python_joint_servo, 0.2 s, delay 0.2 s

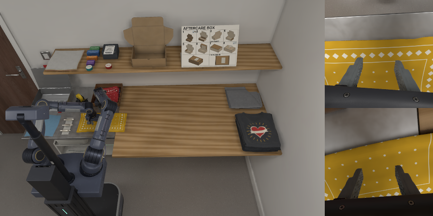R joints 6 59 27 65 -45 70 -142, 605 -142 891, 0 1 -100, -14 -99 -1, 56. L joints -13 66 40 83 -61 68 68, 459 -100 889, 7 -1 -100, 14 99 0, 55. Torso joints 517. Base. Camera -742 -705 2449, 66 3 -75, 1 -100 -3
right.servo_j([0.107, 1.026, 0.467, 1.142, -0.792, 1.216, -2.479])
right.gripper.move(0.056)
left.servo_j([-0.234, 1.144, 0.702, 1.454, -1.073, 1.181, 1.181])
left.gripper.move(0.055)
torso.move(0.517)
base.move(0.000, 0.000, 0.000)

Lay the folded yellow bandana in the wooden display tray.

right.servo_j([0.068, 1.110, 0.479, 1.049, -0.803, 1.267, -2.598])
left.servo_j([-0.273, 1.202, 0.679, 1.366, -1.036, 1.193, 1.267])
